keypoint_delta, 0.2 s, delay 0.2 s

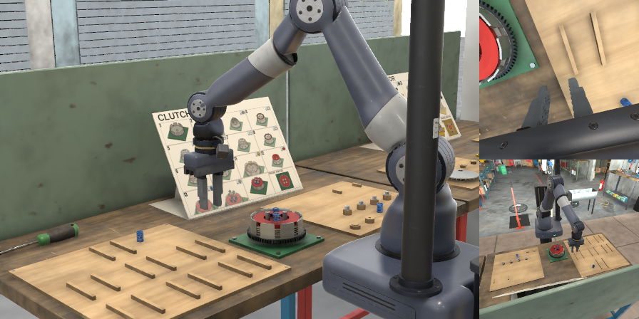R -75 458 1504, 1 100 -1, -76 0 -65, 29. Base. Camera 1422, 0 23 97, 100 2 0

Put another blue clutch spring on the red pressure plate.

R437501504489499510510499492 B500500500
